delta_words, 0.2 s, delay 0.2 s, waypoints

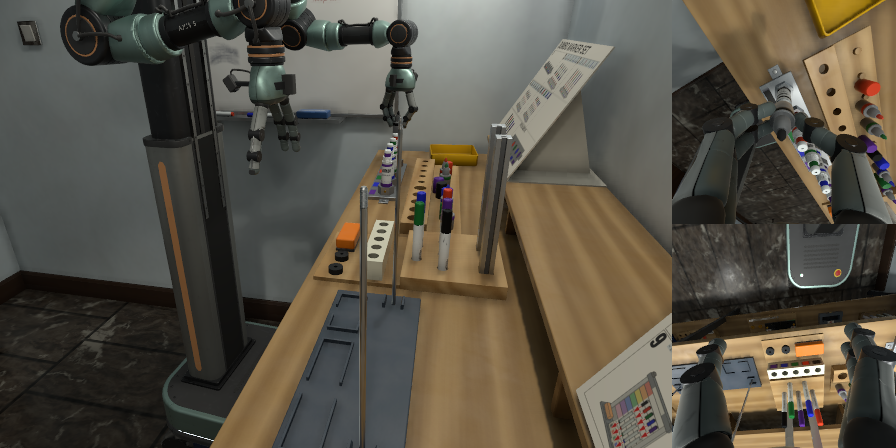R -112 203 762, 0 100 0, 31 0 95, 126, tips 0 -75 146, 12 74 147, -12 74 147. L 176 259 1298, -1 100 0, 74 1 -67, 19, tips 0 19 145, 12 -17 147, -12 -18 146. Base. Camera 1201, -1 41 91, 100 2 0

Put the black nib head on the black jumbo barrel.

R right 1 L down 10 cw 46 close 14t500491497i500508497m500507498 B500500500
